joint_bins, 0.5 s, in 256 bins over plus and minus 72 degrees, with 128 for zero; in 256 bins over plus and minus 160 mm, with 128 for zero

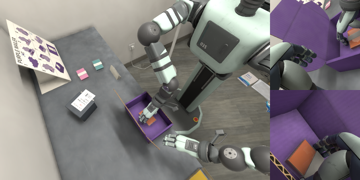R joints 94 -7 52 96 56 39 7, 458 43 795, 3 1 -100, 99 11 3, 73, tips 12 -4 105, 18 81 106, 3 81 105, -11 81 102. L joints 138 51 6 117 -9 -10 -88, 464 219 934, 12 -17 -98, -57 80 -20, 75, tips 12 5 104, 18 -83 105, 3 -83 105, -11 -83 102. Torso joints 744. Base. Camera 651 198 1510, -27 -43 -86, -85 53 0

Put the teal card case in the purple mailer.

130 128 130 130 130 127 130 230 128 131 129 128 128 128 128 128 128 128 128 128 128 128 128 128 128 128 128 237 128 128 128 128 128 128 128 128 128 128 128 128 128 128 128 128
